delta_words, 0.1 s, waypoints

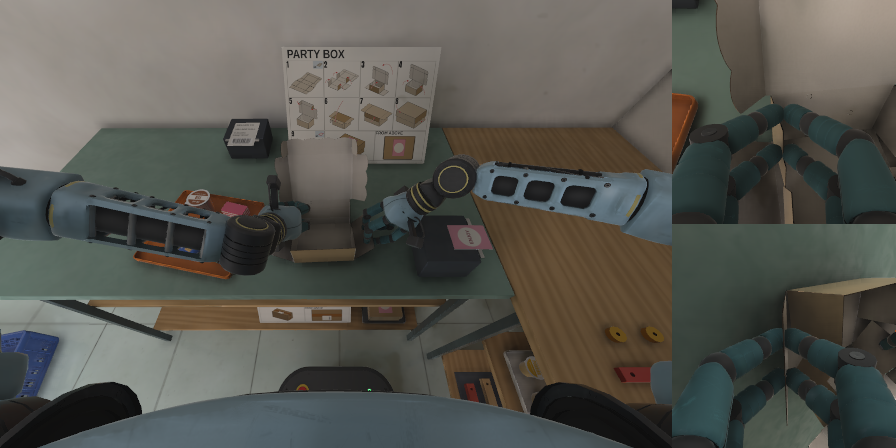R 77 467 306, -59 81 -1, -81 -59 -1, 0, tips 18 -4 131, 19 6 130, -19 7 130, -19 -4 130. L -95 438 344, 14 64 76, 99 -8 -12, 0, tips 19 7 131, 19 -8 130, -19 -9 131, -19 6 131. Base. Head 0 54. Camera 512, 0 81 58, 100 0 0

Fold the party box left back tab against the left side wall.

R away 1 cw 1 open 1t500518490i500474483m500474484r500522487 L down 2 away 1 tipaway 0 open 17t500511500i500490500m500494500r500509500 B500500500 E500500
